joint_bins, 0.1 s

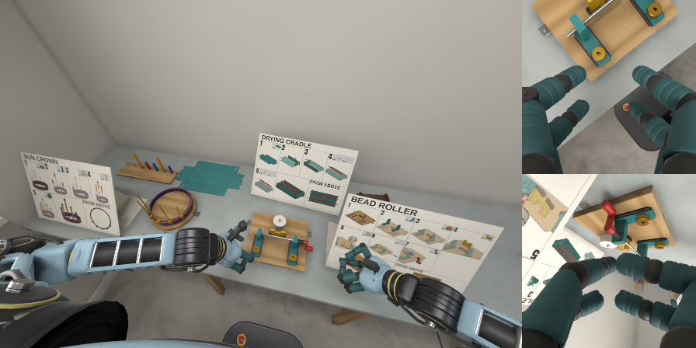R joints 2 81 -50 131 -149 20 100, 364 -184 174, 48 52 -71, -82 55 -15, 0, tips 1 0 132, 19 13 106, -19 13 106, -19 -12 106. L joints 20 62 -63 141 -155 65 -53, 329 118 185, 37 -29 -88, -62 -78 0, 40, tips 19 28 131, 19 -28 131, -19 -28 131, -19 28 131. Torso joints 841. Base. Camera 130 16 760, 66 14 -74, 21 -98 0

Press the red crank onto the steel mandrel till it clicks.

done
